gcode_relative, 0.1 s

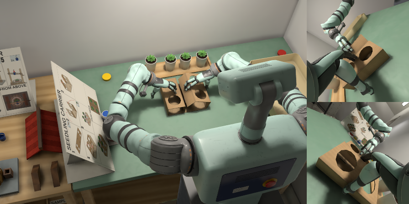R 520 -44 52, 1 26 -97, 2 97 26, 81, tips 13 -8 104, 18 93 102, 3 94 102. L 523 113 57, 1 -10 -99, 2 99 -10, 81, tips 13 13 101, 18 -92 103, 3 -93 104. Base. Camera -426 414 1363, 57 -15 -81, -24 -97 1

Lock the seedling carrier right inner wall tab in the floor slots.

T1 G91 G1 X0.1 Y3.9 Z-1.9 A-3.5 B0.1 C0.0 S73.5
T1 M100 (thumb) 0.0 2.0 0.0
